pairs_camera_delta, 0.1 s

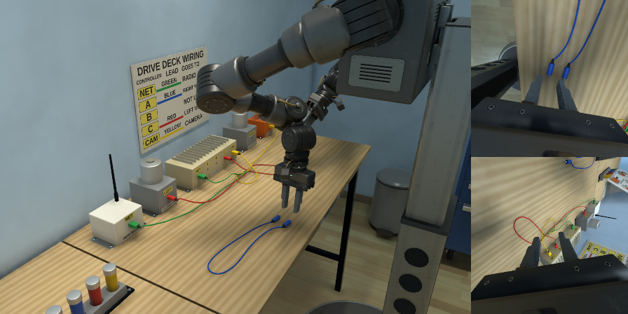R 237 -104 1419, -60 80 -7, -39 -37 -84, 36. L 162 144 1159, -6 93 35, -76 -27 59, 30. Base. Camera 681, 0 -91 -42

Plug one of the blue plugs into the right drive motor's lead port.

R: position x=+0 y=+0 z=+0 | L: position x=+1 y=+4 z=+2 rotation rx=+0.0 ry=+0.2 rz=+0.1 grip=+1 | base forward=+0 left=+0 turn_left=+0.0
